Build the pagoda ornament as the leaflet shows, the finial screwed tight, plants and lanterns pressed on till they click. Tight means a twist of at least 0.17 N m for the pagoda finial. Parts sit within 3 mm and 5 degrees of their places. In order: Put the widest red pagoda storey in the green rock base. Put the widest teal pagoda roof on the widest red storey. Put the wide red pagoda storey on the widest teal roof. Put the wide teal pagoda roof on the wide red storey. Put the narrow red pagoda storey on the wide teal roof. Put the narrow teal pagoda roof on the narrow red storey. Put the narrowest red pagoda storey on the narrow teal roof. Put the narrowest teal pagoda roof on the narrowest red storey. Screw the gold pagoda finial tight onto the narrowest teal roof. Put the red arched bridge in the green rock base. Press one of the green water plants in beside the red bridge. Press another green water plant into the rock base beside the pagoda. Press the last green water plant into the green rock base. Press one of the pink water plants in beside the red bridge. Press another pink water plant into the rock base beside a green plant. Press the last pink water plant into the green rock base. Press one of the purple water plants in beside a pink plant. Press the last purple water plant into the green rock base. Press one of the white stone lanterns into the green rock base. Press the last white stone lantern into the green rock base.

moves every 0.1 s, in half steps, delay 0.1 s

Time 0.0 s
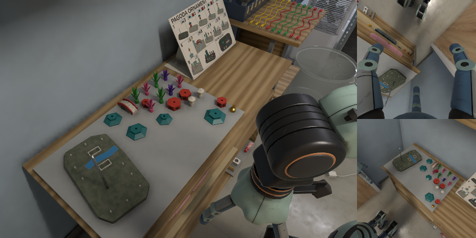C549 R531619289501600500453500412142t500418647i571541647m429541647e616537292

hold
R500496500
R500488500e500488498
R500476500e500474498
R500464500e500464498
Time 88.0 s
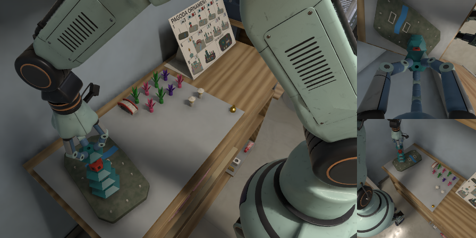C549 R442627335499600499568500427021t500483647i516509646m484510647e514515324

R500510500
R500512498
R500514500
R500520500
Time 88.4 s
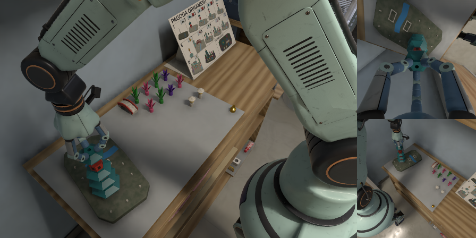C549 R442630335498600498569500428021t500483647i516509646m484510647e512516324

R500524500
R500526500
R500526500t500507497
R500518500
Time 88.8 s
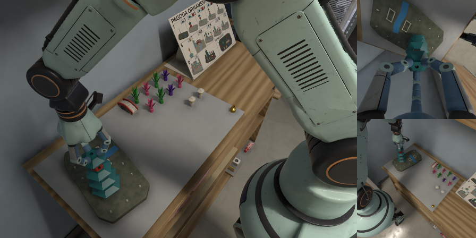C549 R442635335498600498569500428021t500483647i516509646m484510647e510518325

R500510500t500505498i494496498m507495497
Rt500502499i498499499m502498499
R500502500t500499500i501501500m499501500
Rt500497500i503502500m497502500
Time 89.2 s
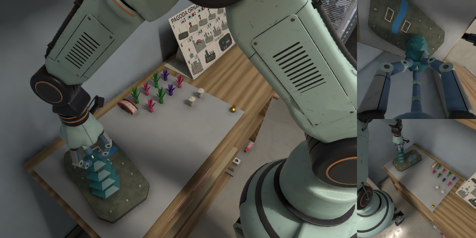C549 R442637335498600498569500428021t500482647i516510646m483510647e509519325

Rt500495500i504502500m496502500
Rt500492500i506503500m494503500
Rt500494500i504502500m496502500
Rt500497500
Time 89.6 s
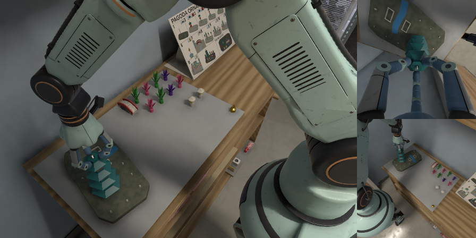C549 R442637335498600498569500428032t500477647i520512646m479512647e509519325

hold
hold
R504482502
R513466509
R533470526
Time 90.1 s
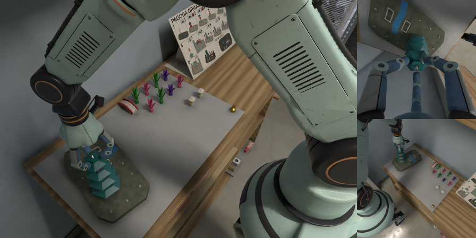C549 R442636335498600498569500428037t500474647i522513646m477514647e510518325

R554484544
R574494560
R589504570
R593512572
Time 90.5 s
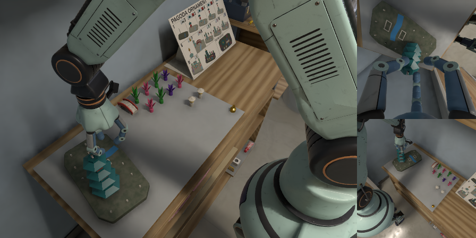C549 R454631344498600498569500428037t500474647i522513646m477514647e519512328

R593518572500502498500
R593520572500512498500
R594522575502522498500
R595526573502532498500
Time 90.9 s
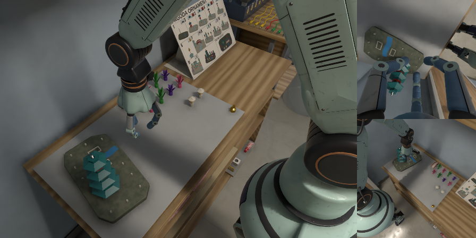C549 R474635360498600497566499425037t500474647i522513646m477514647e528508335

R595528573500538498500
R593528572500544496500
R593530572500548496500
R592532574502550496500
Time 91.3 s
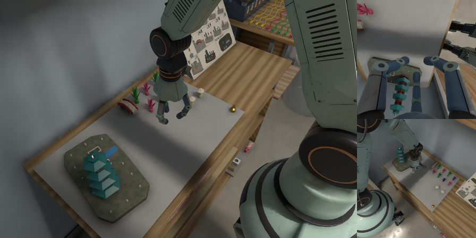C549 R495641376498600497543499410037t500474647i522513646m477514647e535508343

R591534572502550496500
R591534572502552498500
R591536572500554498500
R593538572500554496500
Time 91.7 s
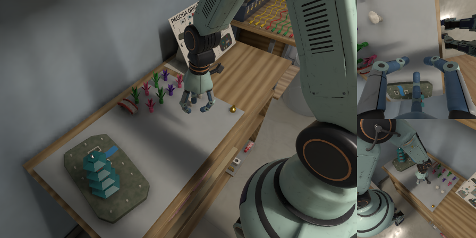C549 R515648392498600498506498400037t500474647i522513646m477514647e540511354

R591540570502552496500
R591544570502550498500
R589546570502548498500
R587550570502544496500
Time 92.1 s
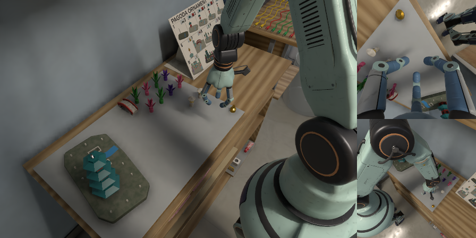C549 R536657407499600499467498406037t500474647i522513646m477514647e548518368

R581554565502536498500
R567554552502528498500
R548550537502520498500
R524540521500512498500
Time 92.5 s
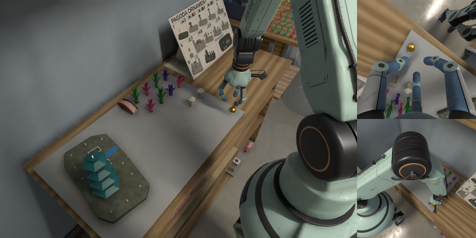C549 R554669421499600499441499419037t500474647i522513646m477514647e558530383

R507528507
R500514502
R500506500
R500502500502500500500
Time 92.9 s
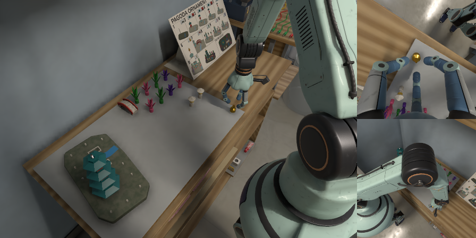C549 R556674423500600499438499421037t500474647i522513646m477514647e558533385

hold
hold
hold
R498510500
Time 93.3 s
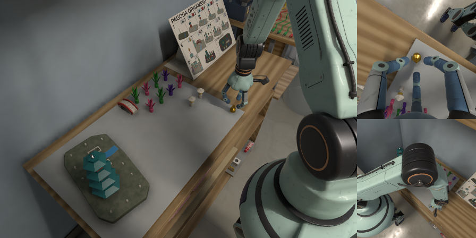C549 R556674423500600500438500421037t500474647i522513646m477514647e558533385

R498520500
R498530500
R500536502
R500534502
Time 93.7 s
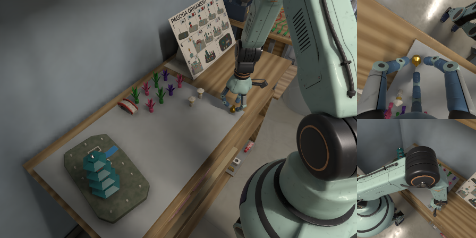C549 R556681423500600500438500421037t500474647i522513646m477514647e558538389

R500526500
R500516500
R500508500
hold
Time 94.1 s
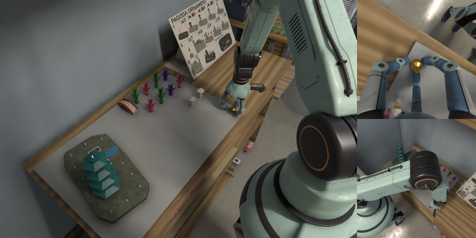C549 R556685423500600500438500421037t500474647i522513646m477514647e557541390

hold
Rt500506499i496497500m505497499
hold
Rt500505500m505497500
Rt500504500i496498500m504497500
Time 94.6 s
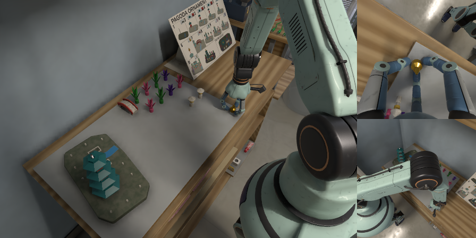C549 R556685423500600500438500421028t500479646i519511646m481511646e557541391

Rt500504500i496498500m504497500
Rt500504500i496498500m505497500
Rt500500501i499500500m501500500
Rt500504498i493496497m507496496
